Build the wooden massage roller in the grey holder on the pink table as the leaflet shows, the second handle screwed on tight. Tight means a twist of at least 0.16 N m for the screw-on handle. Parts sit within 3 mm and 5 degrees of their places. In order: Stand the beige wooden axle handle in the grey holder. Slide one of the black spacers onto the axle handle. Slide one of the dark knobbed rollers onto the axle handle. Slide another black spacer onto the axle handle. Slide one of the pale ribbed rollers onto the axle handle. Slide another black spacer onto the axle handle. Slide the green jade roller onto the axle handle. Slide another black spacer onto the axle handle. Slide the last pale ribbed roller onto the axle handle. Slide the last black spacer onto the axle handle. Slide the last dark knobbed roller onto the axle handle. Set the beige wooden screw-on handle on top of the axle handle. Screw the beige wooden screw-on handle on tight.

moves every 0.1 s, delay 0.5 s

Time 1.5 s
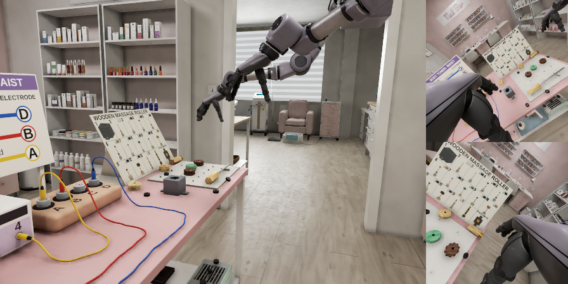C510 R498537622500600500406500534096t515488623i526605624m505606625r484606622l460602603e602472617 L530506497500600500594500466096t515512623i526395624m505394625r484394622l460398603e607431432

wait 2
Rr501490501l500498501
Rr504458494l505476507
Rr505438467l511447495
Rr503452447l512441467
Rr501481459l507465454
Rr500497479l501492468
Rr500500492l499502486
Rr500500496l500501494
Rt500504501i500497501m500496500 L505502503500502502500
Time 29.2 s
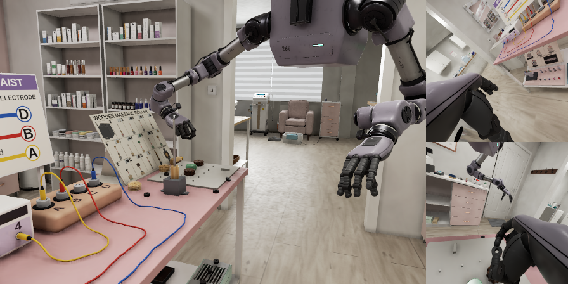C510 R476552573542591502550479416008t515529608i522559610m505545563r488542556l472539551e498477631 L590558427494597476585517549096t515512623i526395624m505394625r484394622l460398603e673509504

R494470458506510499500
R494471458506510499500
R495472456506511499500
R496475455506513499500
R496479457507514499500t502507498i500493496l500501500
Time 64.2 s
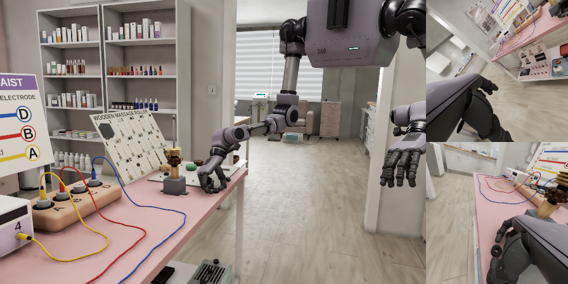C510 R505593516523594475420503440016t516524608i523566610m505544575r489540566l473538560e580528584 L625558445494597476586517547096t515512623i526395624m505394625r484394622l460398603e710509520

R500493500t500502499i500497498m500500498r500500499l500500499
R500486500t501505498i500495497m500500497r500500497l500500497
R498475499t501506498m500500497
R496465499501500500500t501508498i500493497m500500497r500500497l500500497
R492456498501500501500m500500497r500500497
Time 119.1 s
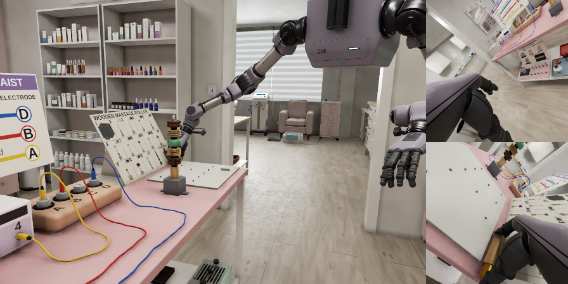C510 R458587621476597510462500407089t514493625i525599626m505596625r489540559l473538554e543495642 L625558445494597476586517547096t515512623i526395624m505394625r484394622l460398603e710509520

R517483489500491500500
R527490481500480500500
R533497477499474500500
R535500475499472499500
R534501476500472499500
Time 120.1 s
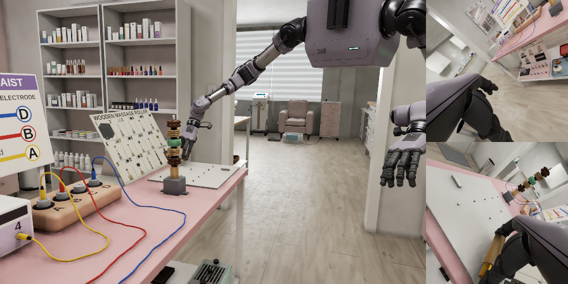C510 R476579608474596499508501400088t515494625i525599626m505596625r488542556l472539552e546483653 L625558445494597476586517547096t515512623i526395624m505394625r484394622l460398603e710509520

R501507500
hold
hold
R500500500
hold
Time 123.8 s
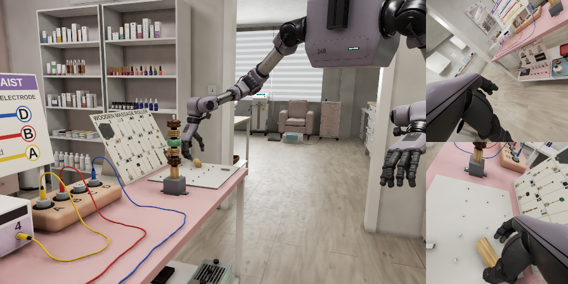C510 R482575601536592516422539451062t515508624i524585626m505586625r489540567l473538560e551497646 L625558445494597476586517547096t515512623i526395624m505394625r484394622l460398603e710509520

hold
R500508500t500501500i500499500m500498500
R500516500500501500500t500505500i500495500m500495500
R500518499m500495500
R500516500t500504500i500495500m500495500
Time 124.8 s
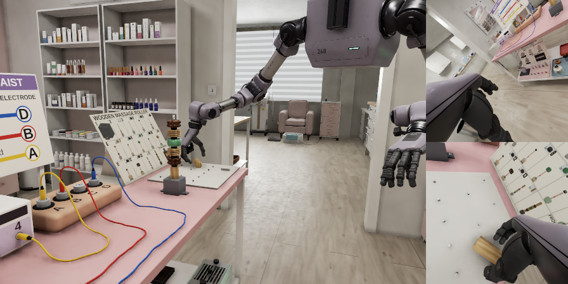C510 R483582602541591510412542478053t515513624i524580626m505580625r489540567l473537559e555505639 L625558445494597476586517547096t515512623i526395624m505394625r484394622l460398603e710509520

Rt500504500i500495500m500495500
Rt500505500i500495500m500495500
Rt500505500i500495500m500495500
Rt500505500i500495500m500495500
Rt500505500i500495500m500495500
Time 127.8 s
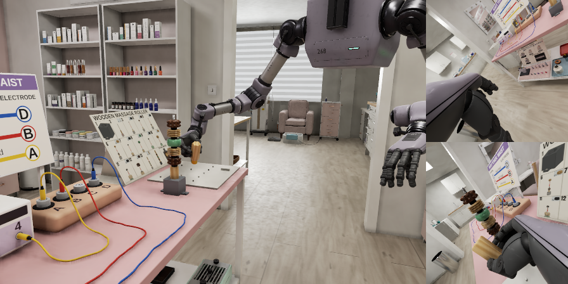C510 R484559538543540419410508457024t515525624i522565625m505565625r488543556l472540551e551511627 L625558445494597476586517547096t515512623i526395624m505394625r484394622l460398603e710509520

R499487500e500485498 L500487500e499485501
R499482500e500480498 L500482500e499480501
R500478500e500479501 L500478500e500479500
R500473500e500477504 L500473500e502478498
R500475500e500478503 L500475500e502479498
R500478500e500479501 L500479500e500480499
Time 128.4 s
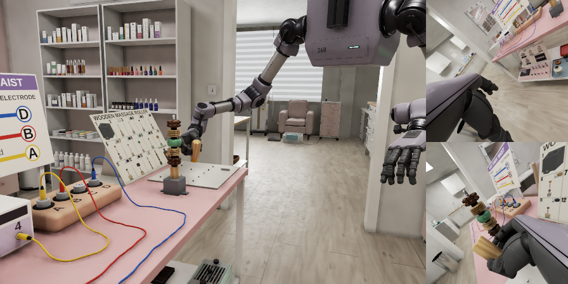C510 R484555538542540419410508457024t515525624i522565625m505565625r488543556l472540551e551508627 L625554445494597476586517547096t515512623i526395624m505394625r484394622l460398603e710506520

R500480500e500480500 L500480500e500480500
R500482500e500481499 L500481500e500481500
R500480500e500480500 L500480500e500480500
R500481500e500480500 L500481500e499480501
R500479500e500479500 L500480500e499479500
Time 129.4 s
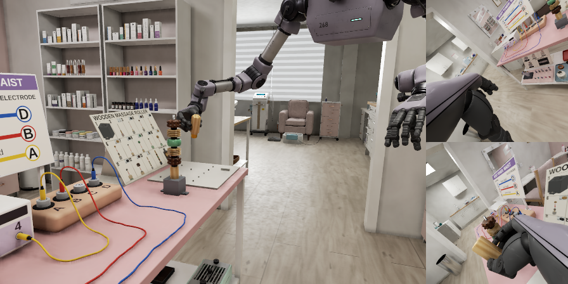C510 R484531538543540419410508457024t515525624i522565625m505565625r488543556l472540551e551485628 L625530445494597476586517547096t515512623i526395624m505394625r484394622l460398603e711483519

R500480500e500480500 L500480500e500480500
R500480500e500480500 L500480500e500480500
R500481500e500480499 L500481500e499480500
R500481500e500480499 L500481500e499480501
R500484500e500481497 L500484500e498481502
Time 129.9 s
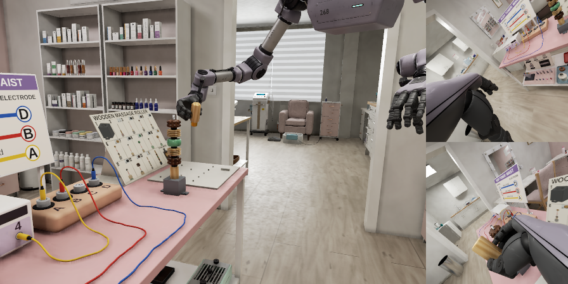C510 R484521538543540419410508457024t515525624i522565625m505565625r488543556l472540551e551474628 L625520445494597476586517547096t515512623i526395624m505394625r484394622l460398603e711472519

R500489500e500485497 L500489500e498485502
R500494500e500493498 L500495500e499493501
hold
hold
hold
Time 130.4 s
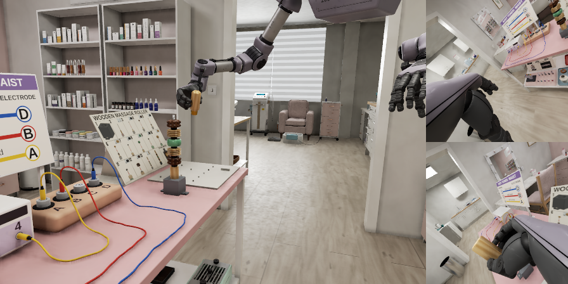C510 R484510538542540419410508457024t515525624i522565625m505565625r488543556l472540551e551463627 L625509445494597476586517547096t515512623i526395624m505394625r484394622l460398603e710461520

hold
R494499493495503500500
R487498485489507499500
R482496478485511499500
R480495474483514499500
R478496472482515498500
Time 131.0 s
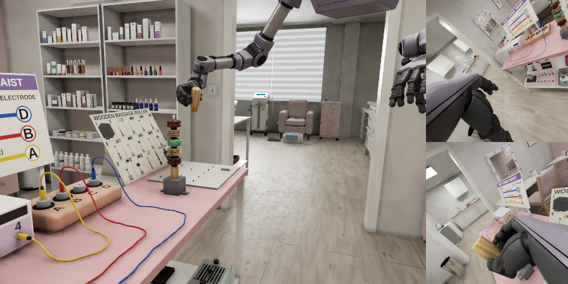C510 R484509538543540419410508457024t515525624i522565625m505565625r488543556l472540551e551461627 L625508445494597476586517547096t515512623i526395624m505394625r484394622l460398603e710459520

R479497473484515498500
R484499478487514498500
R490503485491511498500t503517495 L500500500
R495508493
R498510498499501500500
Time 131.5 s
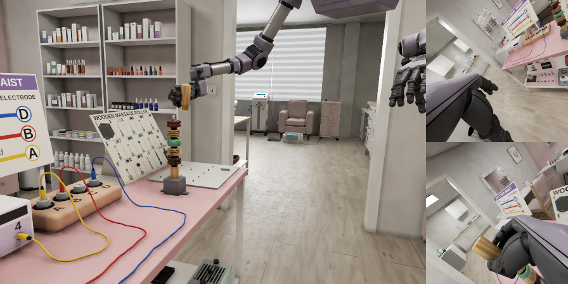C510 R474507525525515404403500475024t515525624i522565625m505565625r488543556l472540551e549466614 L625508445494597476586517547096t515512623i526395624m505394625r484394622l460398603e710459520

R500507500499500500500
hold
hold
hold
R498503501500498501500
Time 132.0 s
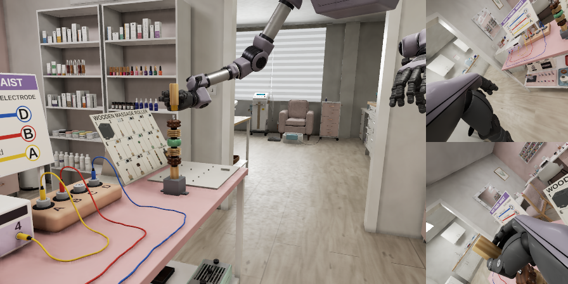C510 R468509518510501400400499490024t516525624i522565625m505565625r488543556l472540551e547467602 L625508445494597476586517547096t515512623i526395624m505394625r484394622l460398603e710459520

R497506501499496502500
R498505500499497501500
R500505500
R501506501
R500505500
R499505500
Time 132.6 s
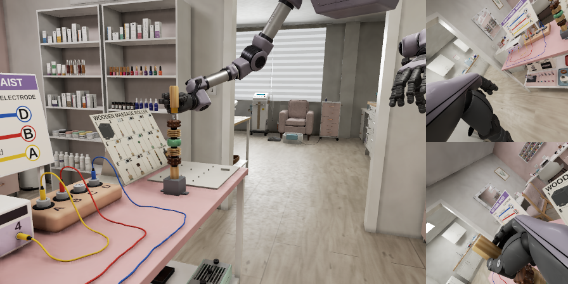C510 R467510519512500401401498488024t516525624i522565625m505565625r488543556l472540551e543466599 L625508445494597476586517547096t515512623i526395624m505394625r484394622l460398603e710459520

R500505500
R500503500t501517496
hold
hold
hold
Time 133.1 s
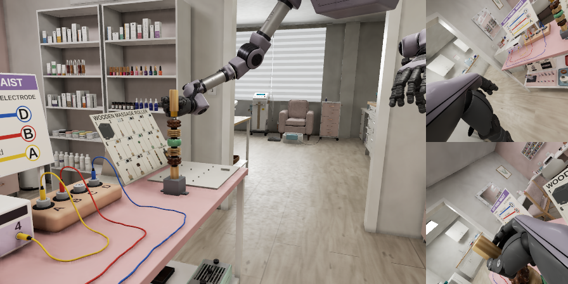C510 R467513519513499401401498487024t516525624i522565625m505565625r488543556l472540551e541465596 L625508445494597476586517547096t515512623i526395624m505394625r484394622l460398603e710459520

hold
hold
R500502501
hold
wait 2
R501502500t500509498i500495499m500496499
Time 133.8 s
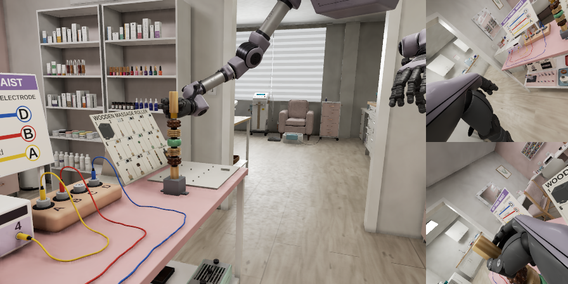C510 R467514518513499401401498487024t516525624i522565625m505565625r488543556l472540551e540465595 L625508445494597476586517547096t515512623i526395624m505394625r484394622l460398603e710459520

R502502500t500499500i500499500m500499500
Ri500501500m500501500
R501502501
R499500506t499500500i500501500m500501500
R498497513t500499500i500501500m500501500
R497495524t500495500i501505500m500505500r500500501
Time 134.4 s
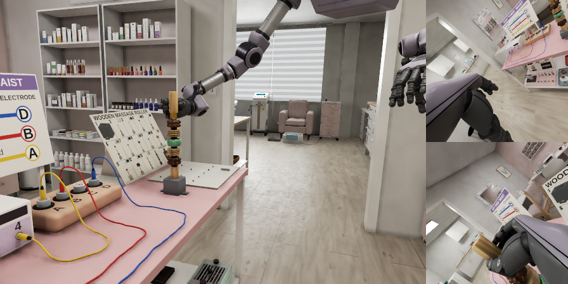C510 R467514518514499401401498486026t516524624i522565625m505565625r488543556l472540551e540465595 L625508445494597476586517547096t515512623i526395624m505394625r484394622l460398603e710459520

R496493529500499502500t500492500i501509500m500509500r500498505l500499504
R498491522503493509500t499493500i501510500m500510500r500499505
R501489512505487517500r500499505l500499505
R502487506506484521500t500499500r500499505l500499504
R504486505506482522500r500499505l500499504
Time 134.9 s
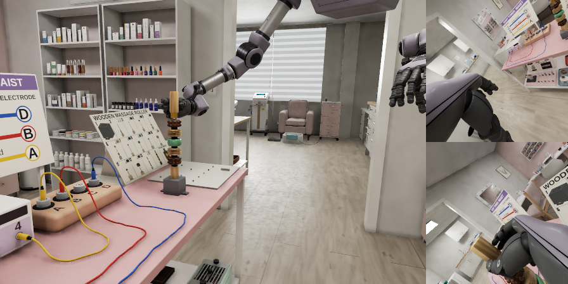C510 R467513526514500401401498486034t516520624i523570625m505570625r488542556l472540551e541465599 L625508445494597476586517547096t515512623i526395624m505394625r484394622l460398603e710459520

R506484504506481522500
R506483502505481522500
R507484501505480523500
R506484500505480522500
R506485498505480522500
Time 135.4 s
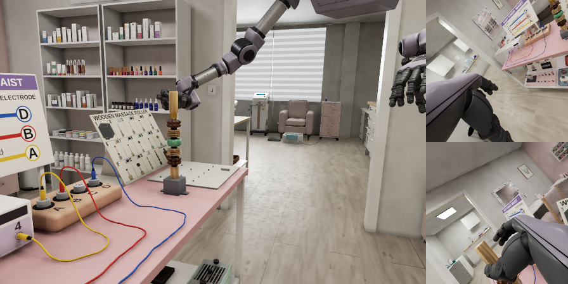C510 R468508532534516407412471463048t515515624i523578625m505578625r489540564l473538558e532458600 L625508445494597476586517547096t515512623i526395624m505394625r484394622l460398603e710459520

R506486496505480522500
R505487494504480522500
R504490493504480521500
R503490491504479521500
R502491490505479521500
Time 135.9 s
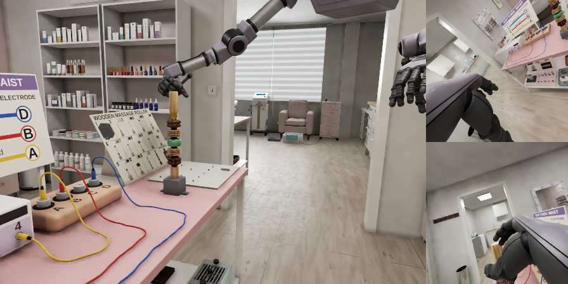C510 R472501533552543426448446433048t515515624i523578625m505578625r489540566l473538559e522450595 L625508445494597476586517547096t515512623i526395624m505394625r484394622l460398603e710459520

R501492489505479522500
R501493489504479521500
R500494488504479521500
R499496487505479520500
R499497487505478520500
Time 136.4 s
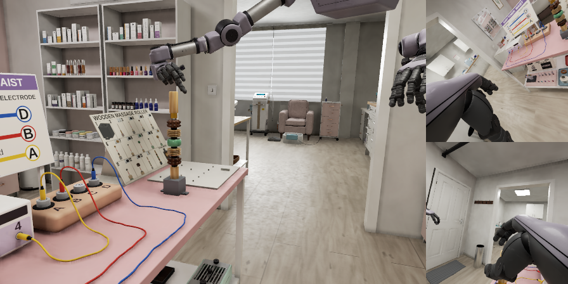C510 R474496530552570451501442419048t515515624i523578625m505578625r489540566l473538559e516442585 L625508445494597476586517547096t515512623i526395624m505394625r484394622l460398603e710459520

R498496488505478520500
R498498488505478520500
R498500488504478519500
R497499487504477519500
R497501488505478518500
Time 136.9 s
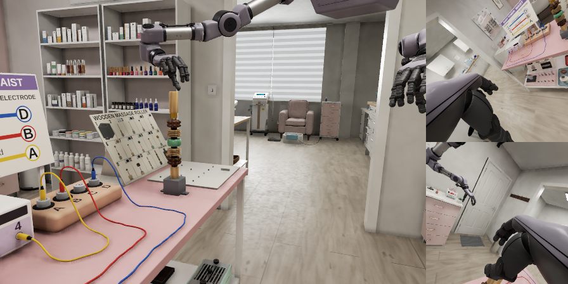C510 R473495525535590475553459426048t515515624i523578625m505578625r489540566l473538559e513435571 L625508445494597476586517547096t515512623i526395624m505394625r484394622l460398603e710459520

R498502489505477518500
R499503491505477518500
R500506492505477518500
R501507493505476517500
R502508496505476517500
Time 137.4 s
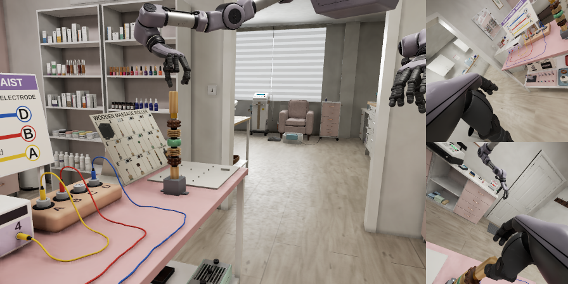C510 R470495519506599492588491454048t515515624i523578625m505578625r489540566l473538559e517433557 L625508445494597476586517547096t515512623i526395624m505394625r484394622l460398603e710459520

R503510499504477516500
R503513501503481513500
R502516502502487509500
R500518501501494504500
R500518500
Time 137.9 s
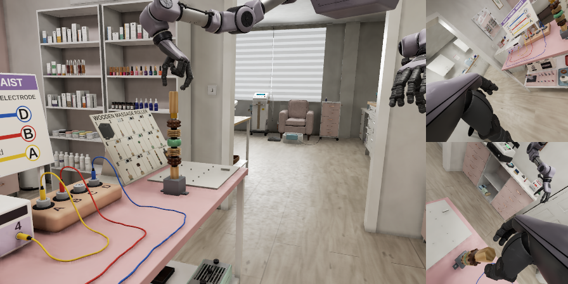C510 R469497516475597496597525498048t515515624i523578625m505578625r489540566l473538559e527441549 L625508445494597476586517547096t515512623i526395624m505394625r484394622l460398603e710459520

R500512500500500501500
hold
R501501500500500500500
hold
Rt500502500i500498500m500498500
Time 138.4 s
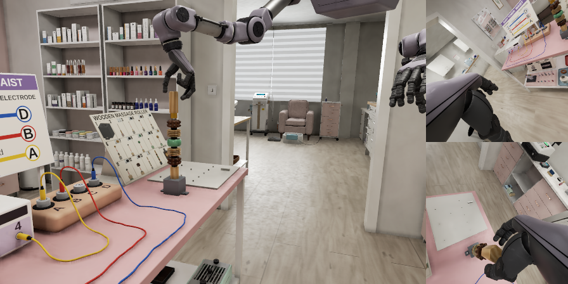C510 R469506516464593493591537518048t515515624i523578625m505578625r489540566l473538559e534447548 L625508445494597476586517547096t515512623i526395624m505394625r484394622l460398603e710459520

R499499499500502500500t500505500i500495500m500495500
R498498499500503500500t500505500m500495500
Rt500505500i500495500m500495500
Rt500504500i500495500m500495500
R500500500t500504500i500495500m500495500
Rt500504500i500495500m500495500
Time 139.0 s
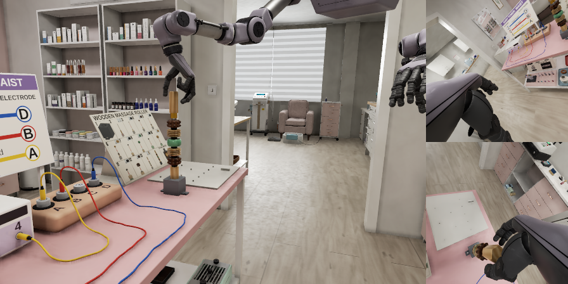C510 R469507516463593493591538518046t515516625i523577625m505577625r489540566l473538559e534447548 L625508445494597476586517547096t515512623i526395624m505394625r484394622l460398603e710459520

Rt499500500i500495500m500499500
Rt500504499i500498499m500498499
Rt501513497i500496499m500495498r500500498l500500499
R500500500500503500500t502520495i499493498m500491497r500500497l500500497
R500499499500513500500t502520494i499490497m500490496r500500497
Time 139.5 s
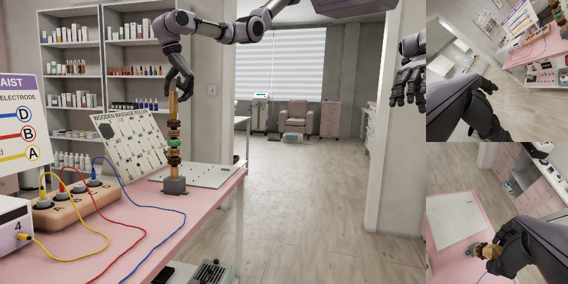C510 R469506516463593494591538516032t515522625i522569625m505569626r489540566l473538559e534447548 L625508445494597476586517547096t515512623i526395624m505394625r484394622l460398603e710459520

R500499498500526500500t502519495i499489497m500489496r500500497l500500498
R499500497500540501500r500500497l500500498
R498499496500551501500r500500497l500500498
R497499496499554501500t502519495r500501497l500500498
R497500497499556501500
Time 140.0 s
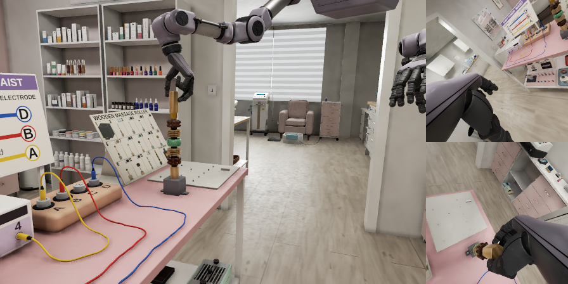C510 R469506516463593499593537504028t515525624i522568625m505568625r489540563l473538556e533447548 L625508445494597476586517547096t515512623i526395624m505394625r484394622l460398603e710459520

R496500497500556501500r500501498l500501498
R496500498500555501500
R496499499500555501500r500501498l500501498
R496500500500555500500
R495500501500556501500
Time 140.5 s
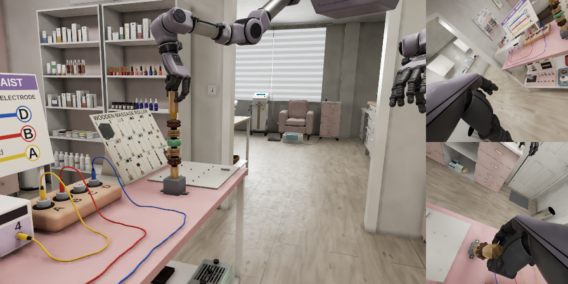C510 R468506515478593530555537425028t515525624i522567625m505568625r488541558l473538554e533449552 L625508445494597476586517547096t515512623i526395624m505394625r484394622l460398603e710459520

R496499502501555501500
R497500502500556500500
R497500502500556500500
R498499504501555500500
R499500504501555500500
